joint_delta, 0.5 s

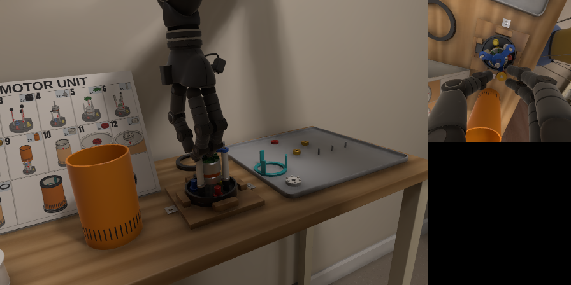R joints 95 20 -116 122 -67 -8 18, 549 -18 131, -1 -1 -100, -99 15 1, 26, tips 0 -25 176, 15 24 178, -15 24 178. Torso joints 884. Base. Camera 163 308 307, 68 -66 -32, -71 -70 -7

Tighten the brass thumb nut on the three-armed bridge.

R503499497500504501415487t500508500i500494500m500492500 B500500500
